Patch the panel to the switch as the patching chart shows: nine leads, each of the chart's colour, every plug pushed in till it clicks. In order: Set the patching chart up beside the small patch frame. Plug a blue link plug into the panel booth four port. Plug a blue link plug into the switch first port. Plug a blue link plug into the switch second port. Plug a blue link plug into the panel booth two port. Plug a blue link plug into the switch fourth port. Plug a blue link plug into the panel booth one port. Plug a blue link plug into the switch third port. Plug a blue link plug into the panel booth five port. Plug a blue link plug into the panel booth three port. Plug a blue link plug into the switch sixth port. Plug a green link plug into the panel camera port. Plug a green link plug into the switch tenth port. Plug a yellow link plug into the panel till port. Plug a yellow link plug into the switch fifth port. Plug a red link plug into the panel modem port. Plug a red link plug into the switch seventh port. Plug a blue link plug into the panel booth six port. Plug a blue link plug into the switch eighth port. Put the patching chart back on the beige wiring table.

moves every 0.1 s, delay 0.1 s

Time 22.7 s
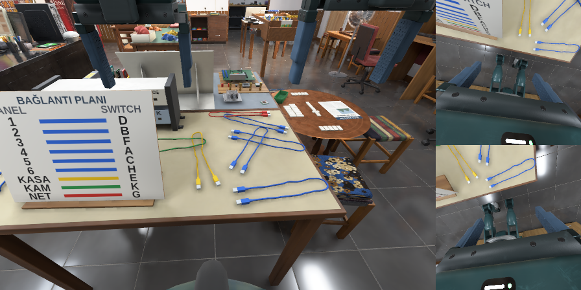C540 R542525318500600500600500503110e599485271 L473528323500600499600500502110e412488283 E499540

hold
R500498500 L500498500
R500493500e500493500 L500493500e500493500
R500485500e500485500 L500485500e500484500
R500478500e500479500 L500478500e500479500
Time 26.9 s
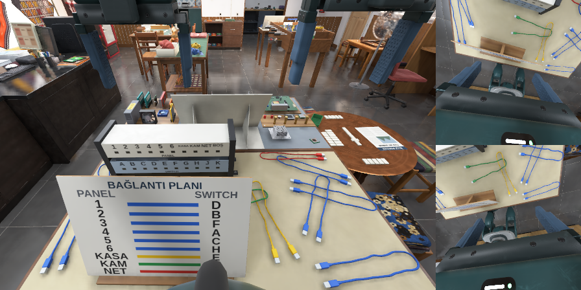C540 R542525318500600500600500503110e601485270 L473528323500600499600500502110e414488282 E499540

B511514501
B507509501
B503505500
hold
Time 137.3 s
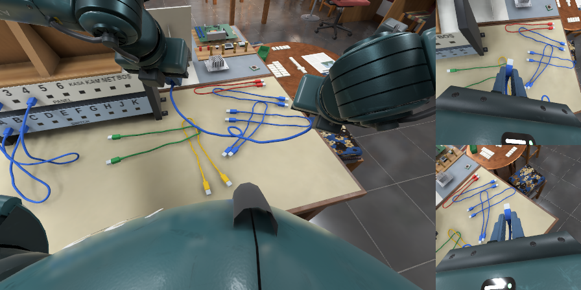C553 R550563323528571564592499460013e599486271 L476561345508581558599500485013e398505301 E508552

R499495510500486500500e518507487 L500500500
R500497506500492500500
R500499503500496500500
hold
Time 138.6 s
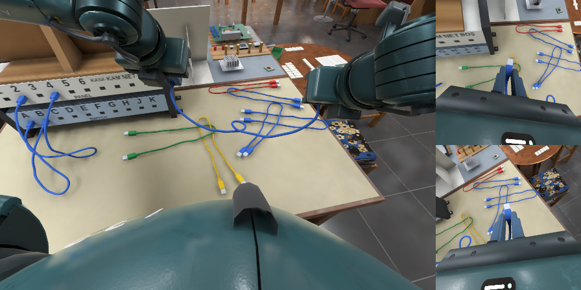C553 R550560328510572569599499486013e609489264 L476561345508581558599500485013e400505302 E508552

B491533535
B491535537
B491536539
B491537540
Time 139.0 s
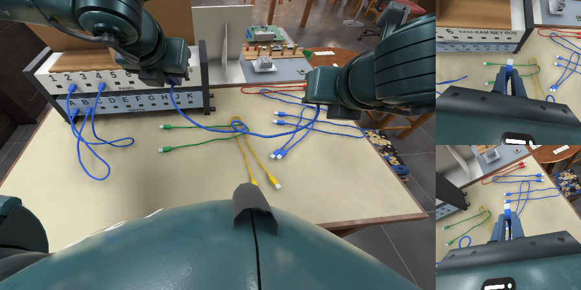C553 R550560328511572569599499486013e610489264 L476561345508581558599500485013e401505303 E508552

B490536540
B490535538
R500500499 B491533535
B493530532
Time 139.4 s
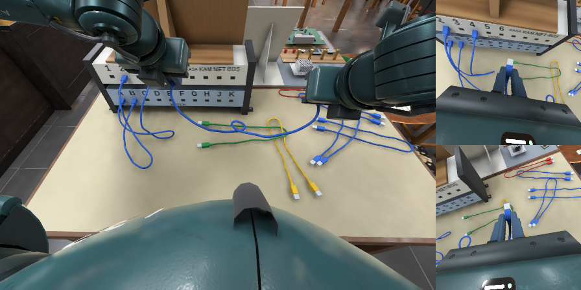C553 R550560329511572569599499486013e610489264 L476561345509581558599500485013e401505303 E508552

B494526528
B495521524
B496516518
B497511512
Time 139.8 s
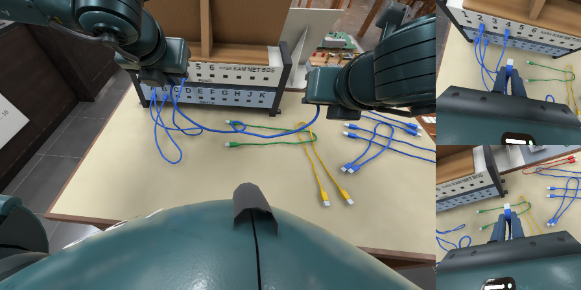C553 R550560328511572569599499486013e609489264 L476561345509581558599500485013e400505302 E508552

B499506506
hold
hold
hold
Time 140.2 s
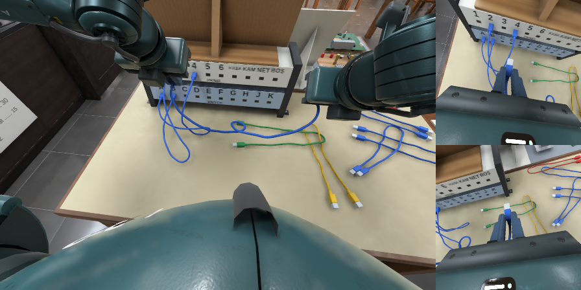C553 R550561328511572569599499486013e608489265 L476561345508581558599500485013e398505301 E508552

hold
hold
R488502507 L488503505
R476505514 L475505510
R463507522 L461509515
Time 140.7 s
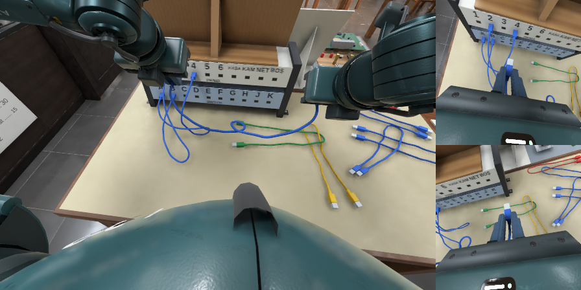C553 R548561329510571569599500486013e606489267 L474561346508581559599501485013e396506301 E508552

R456508526e456498537 L454510518500499500500
R452509527e452501536 L451511519
R452509527501499501500e453506531 L451511519501499500500
R452510527e454510528 L451511519
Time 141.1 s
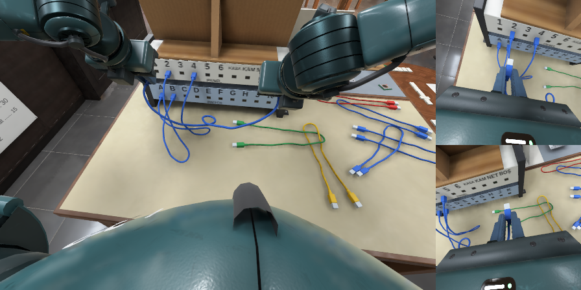C553 R534564338511572569599499485013e588488282 L459564352508581558599500486013e384515291 E508552

R452509528501499500500e454512525 L451510519
R452509528e454515522 L456509516500499500500
R452509528e455518519 L464508513
R452510528e456520517 L476505509
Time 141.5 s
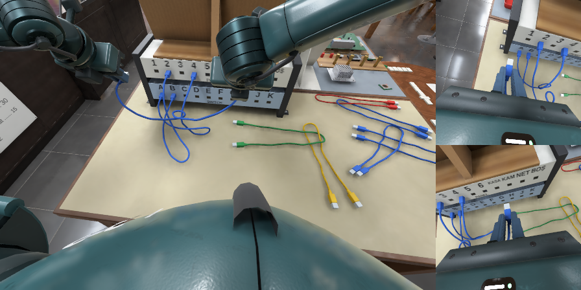C553 R511568351510572569599500486013e569493293 L437569360508580559599499487013e375524280 E508552

R454511527e457522514 L485503506
R462519523501498500500e463524511 L493501503
R473528518e472528510 L498501501
R486536512e487534512
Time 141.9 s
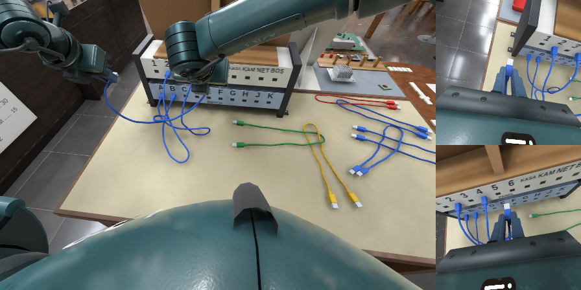C553 R492575361510572569599500487013e551502299 L430571363508580559599499487013e374526277 E508552

R494539507e495536512
R495537506e497538511
R490532509e493537508
R484526512e488537505
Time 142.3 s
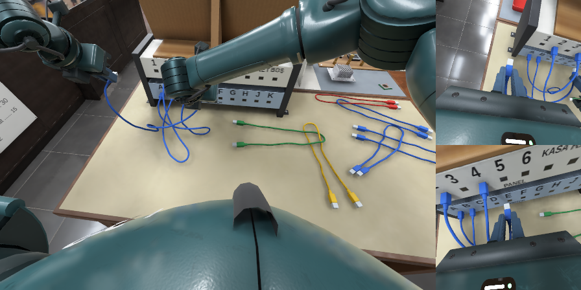C553 R487589365509571569599500487013e546517304 L430571363508580559599500487013e373526277 E508552

R482520513e484534502
R487514512e488525500
R494509510e493517500
R499504507
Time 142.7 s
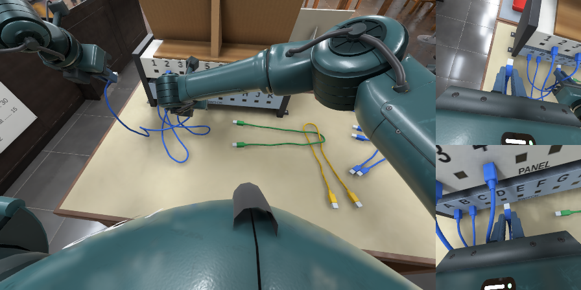C553 R481599370509572569599500487013e541531305 L430571363508580559599499487013e374526277 E508552

hold
hold
hold
hold
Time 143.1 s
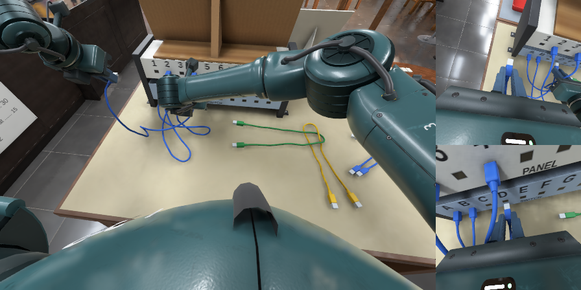C553 R480600372509571570599500487013e540533305 L430571363508580559599499487013e373526277 E508552

R499500504
R499500507
R500501508
R501500508500500501500
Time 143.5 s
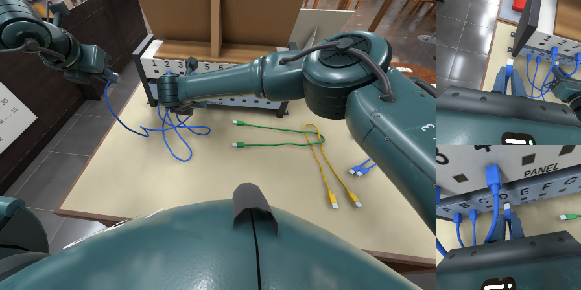C553 R480600373509571570599500487013e540534305 L430571363508580559599499487013e373526277 E508552

R501500508
R501499508
hold
hold
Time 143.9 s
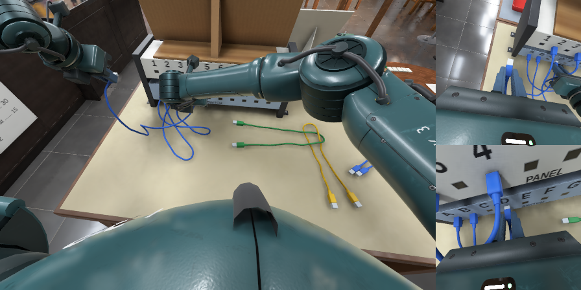C553 R481600376508572569599501487013e539535305 L430571363508580559599500487013e373526277 E508552

R501500506
R501500509
R501500511
R501500512
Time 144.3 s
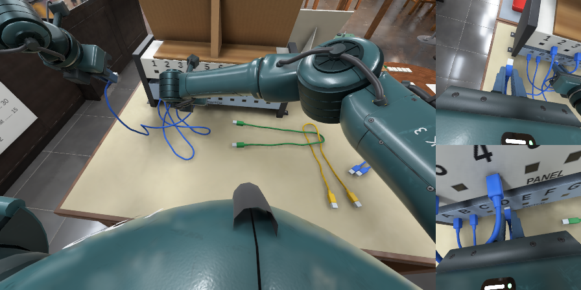C552 R481600377509572569599500487013e538535306 L430571364508580559599500487013e373526278 E508552

R501500513
hold
R501500509
hold
R500500505
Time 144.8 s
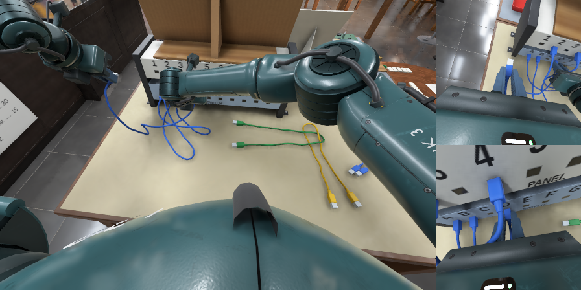C552 R481600378509572569599500487013e538536305 L430571364508580559599500487013e373526278 E508552

R500500501
R500500499
R499500499
hold
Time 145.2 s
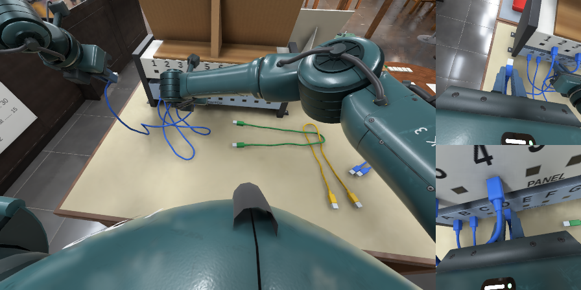C553 R481600377509571570599501487013e539535305 L430571363508580559599499487013e373526277 E508552

R499500501
hold
hold
hold
R500500500500500500510
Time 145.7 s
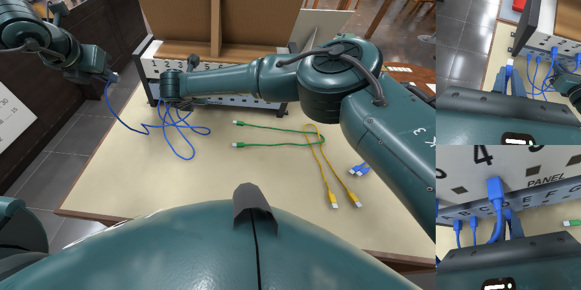C553 R481600377509571570599501487013e538536305 L430571363508580559599500487013e373526277 E508552

R500500500500500500506
R500500501
hold
R501496496
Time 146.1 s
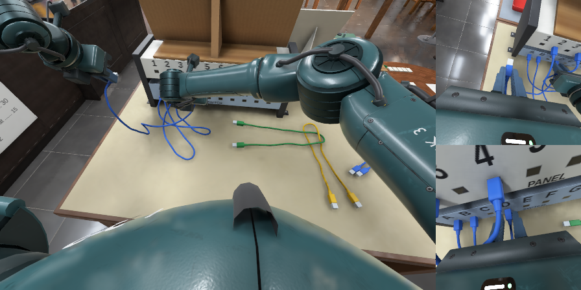C553 R481600377509571570599501487019e538535305 L430571363508580559599499487013e373526277 E508552

R503488487
R509480479 L507497502
R519476475 L520493505
R522470475 L535494508
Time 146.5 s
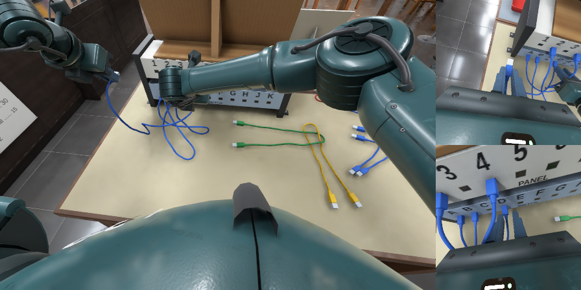C553 R483594371508571570599501487019e543530306 L432570364508580559599499487013e374526278 E508552

R518462477 L547501511
R511454479499500500504 L544511516e529484538
R507450480498500500500 L531521522e526492532
R514454478497500500505 L517523522e519499523
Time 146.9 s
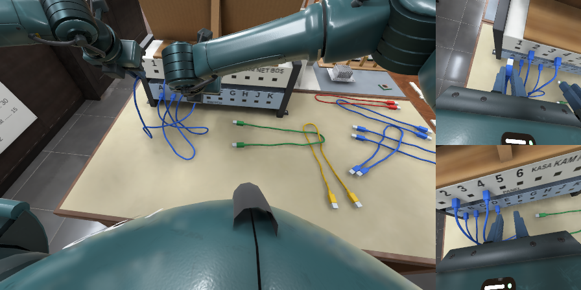C553 R490578362508571570599501488023e554517305 L449572369507581559599500487013e383519292 E508552

R528466475494499500500 L506517516
R541480474492498500500 L501508509501500499500
R549488473491498501500 L500503504
R551492474490498501500
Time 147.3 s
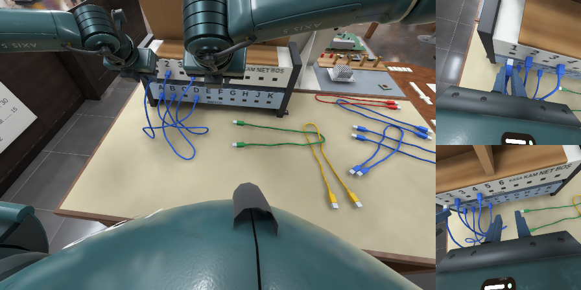C553 R503565352506577564599500490028e568506301 L452578376508580559599499487013e389519299 E508552

R551493474490498500500
R551494474490498500503
R551494473490498500500
R552494473490498501500
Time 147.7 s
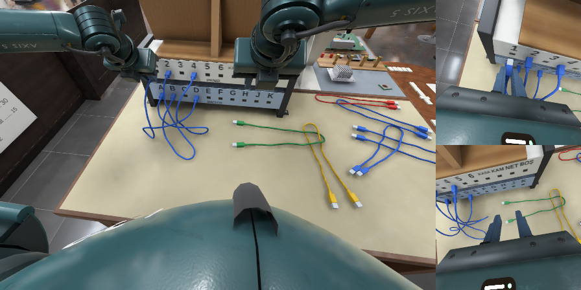C553 R524562341503585553600500493031e591505292 L452578376508580559599499487013e389519299 E508552

R552494473490497501500
R551494473490497500500
R551493473490497500500
R551493473489498500500e536510458
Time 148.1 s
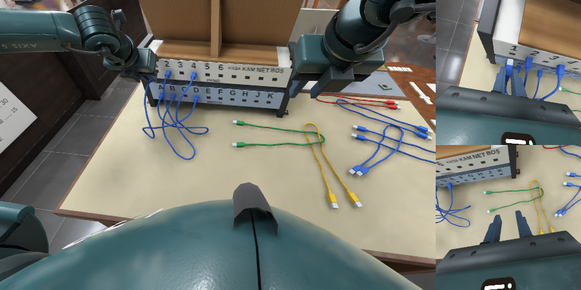C553 R545559330501591542600500497031e612508277 L452578376508580559599499487013e389519299 E508552

R552494473489498500500e531511457
R551494473490497500500e527514457
R551494473490497500500
R549494475491498500500 L500500500
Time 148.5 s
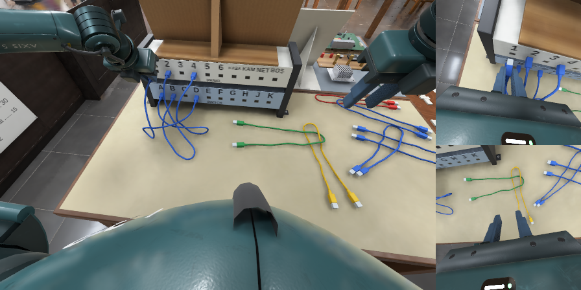C553 R567556318499596529600501501031e625513259 L452578376508580559599499487013e389519299 E508552

R544494478492498499500
R534495482493498499500
R522497488495499500500
R512499494497500500500
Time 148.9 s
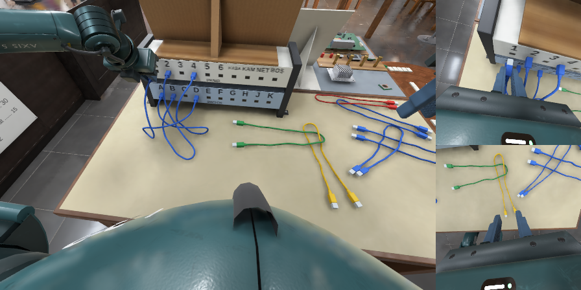C553 R583553310499598519600500504031e632520245 L452578376508580559599499487013e389519299 E508552

R505500498
hold
hold
L502500504499500501500
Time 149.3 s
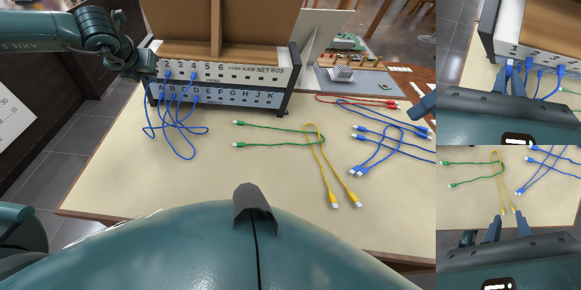C553 R585553309499598517600500503031e632521243 L452578376508580559599499488013e389519299 E508552

L503500508
L503500510
L501500510
L501500508
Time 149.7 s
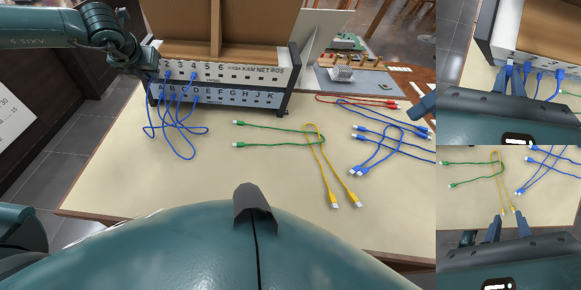C553 R585553309499598517600500503031e632521244 L453578379508581559599500488013e391519301 E508552

L501500507
hold
hold
hold
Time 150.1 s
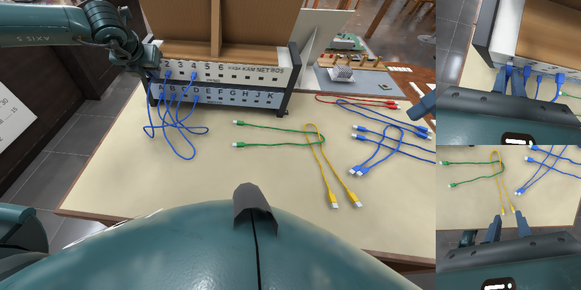C553 R585553309499598517600500503031e632521244 L453578381507581558599500488013e393519302 E508552

L501499505
L501500508
L502500510
L502500512
hold
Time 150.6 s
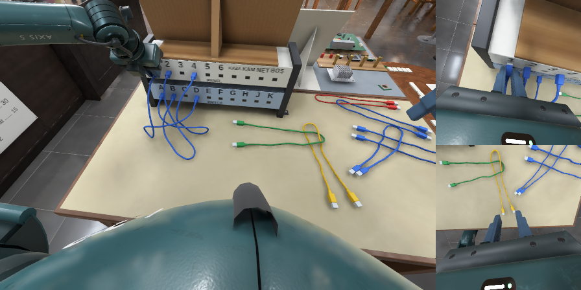C552 R585553309499598518600500503031e632521244 L454578382507581558599500488013e394519303 E508552

L501500508
hold
hold
L501500504
L500500501
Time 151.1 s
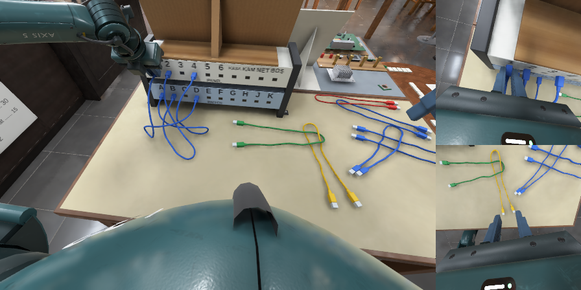C552 R585553309499598518600500503031e632521244 L454578383507582557599500488013e394519304 E508552

L500500499
L500500498
L501500499
L501500500
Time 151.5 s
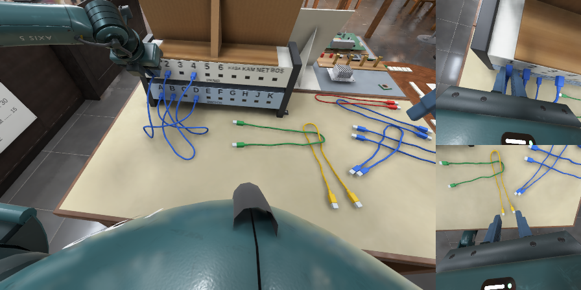C553 R585553309499598517600500503031e632521243 L453578382508581559599500488013e393519302 E508552

hold
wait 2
L500499500500500500510
L500499500500500500506
hold
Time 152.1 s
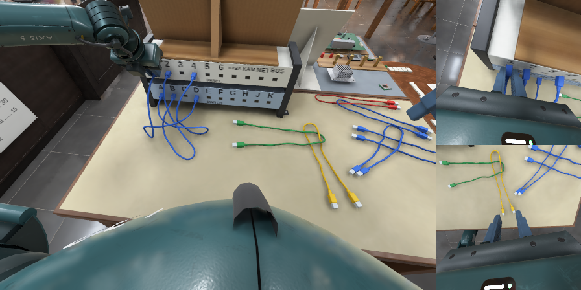C553 R585553309499598517600500503031e632521244 L454578382507581559599500488014e393519303 E508552

L500500500
L500499499500500500504
L499491493
L498482486
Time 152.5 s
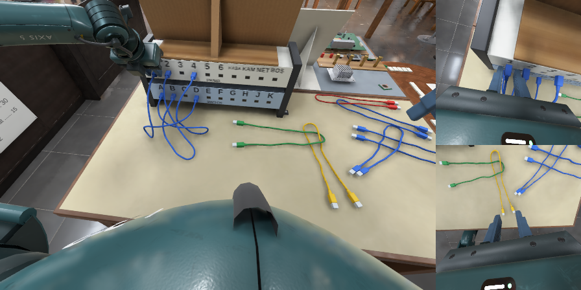C553 R585553309499598517600500503031e632521244 L454578382507581558599500488023e393519303 E508552

L497477480
L497478477
L498483481
L499490488e495494492
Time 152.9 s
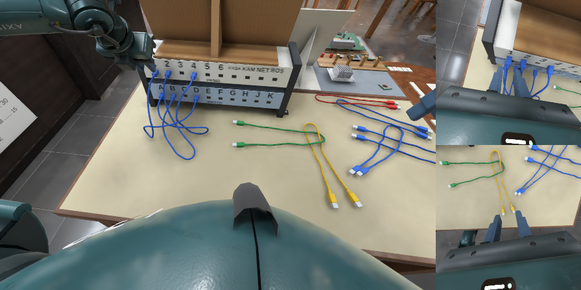C553 R585553309499598517600500503031e632521244 L452569373508580559599500487023e389517298 E508552

L499496494
hold
hold
hold
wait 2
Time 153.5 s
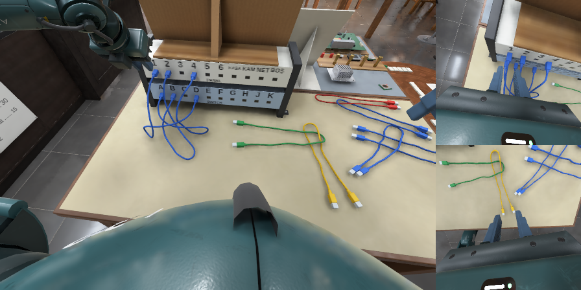C553 R585553309499598517600500503031e632521244 L452567371507581559599500488023e387515295 E508552

B500498500
B500495500
R501500500 B500491500
B500487500
B499483500
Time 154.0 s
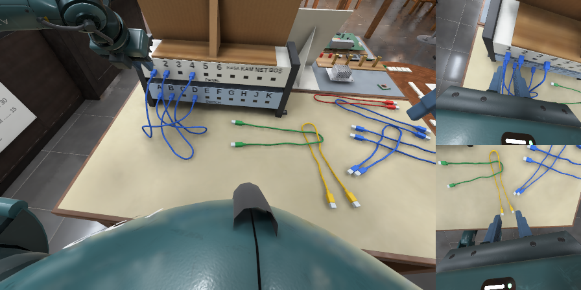C553 R585553309499598517600500503031e632521244 L452567371507581559599500488023e388515295 E508552

B499480500
B499477500
B499474500
B499471499
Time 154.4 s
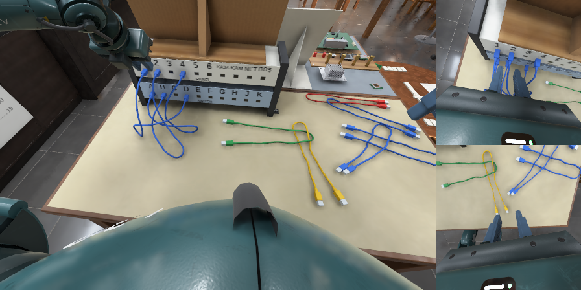C553 R585553309499598517600500503031e632521244 L452567371507581559599500488023e388515295 E508552

B499469499
B499467500
B499465500
B499463500
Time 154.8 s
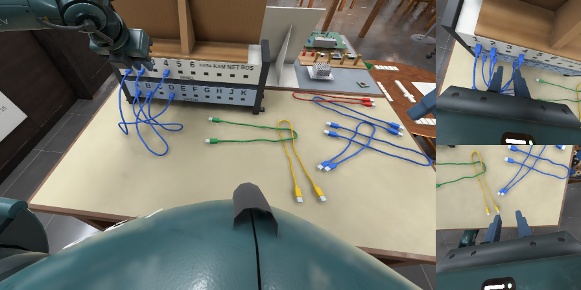C553 R585553309499598517600500503031e632521243 L452567371507581559599500488023e388515295 E508552

B499462500
B499461500
B498460500
B498460500
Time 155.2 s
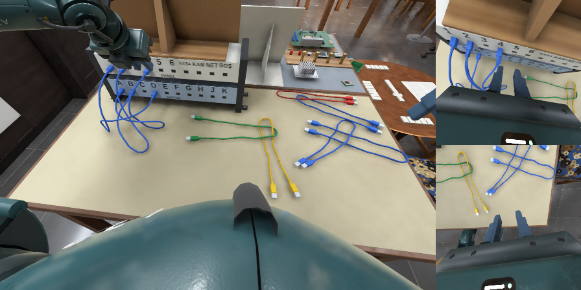C553 R585553309499598517600500503031e632521244 L452567371507581559599500488023e388515295 E508552

L500500500 B499459499
B499460499
B499461500
B499463500
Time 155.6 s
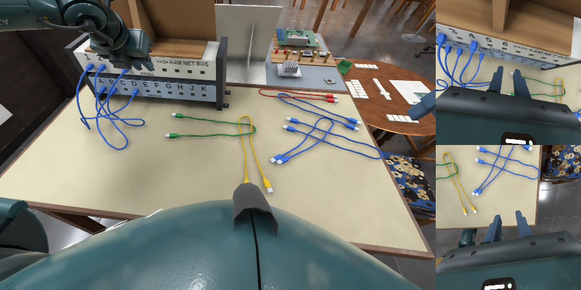C553 R585553309499598517600500503031e632521243 L452567371507581559599500488023e387515295 E508552

B499465500
B498466500
B499468500
B499470500
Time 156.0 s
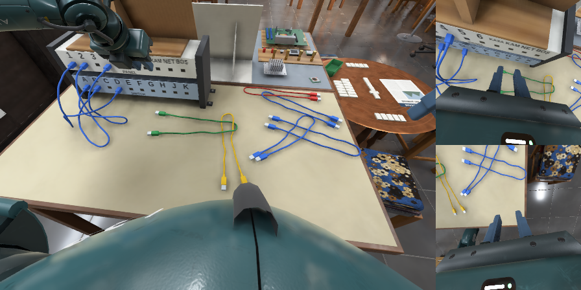C553 R585553309499598517600500503031e632521243 L452567371507581559599500488023e387515295 E508552

B499473500
B499476500
B499479499
B500482499
